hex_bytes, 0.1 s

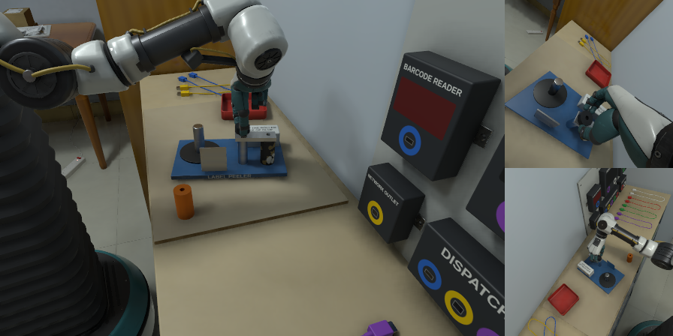R -18 327 605, 0 100 0, -13 0 99, 31, tips 16 24 124, 24 69 125, 6 70 125, -10 42 56, -22 42 51. Base. Camera 443, 0 59 81, 100 -1 0

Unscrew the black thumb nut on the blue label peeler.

8037FC804803803A75A9D8047F48018008008008008008008017FA80D800800800800800800
